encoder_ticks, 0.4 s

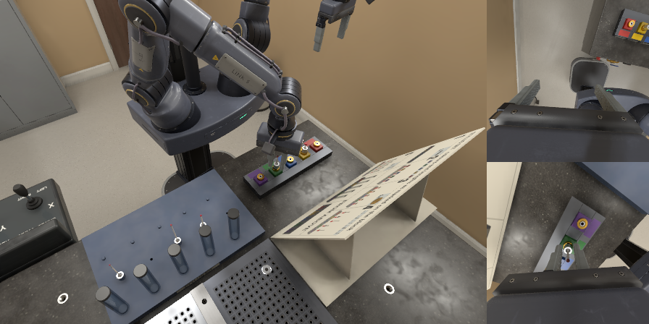R joints -20 38 3 99 -25 54 103, 451 -60 62, 0 0 -100, -89 -46 0, 23. L joints -13 -10 -11 109 -22 83 5, 311 301 239, 0 0 -100, 0 -100 0, 110. Torso joints 495. Base. Camera 762 -464 664, -48 43 -77, 67 74 0
1815,2484,2082,3172,1759,2661,3214,23,1899,1931,1919,3286,1795,2987,2106,110,495,0,0,2048

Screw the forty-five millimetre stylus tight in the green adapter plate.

1914,2495,2220,3173,1664,2694,2712,23,1900,1931,1919,3287,1795,2987,2106,110,495,0,0,2048
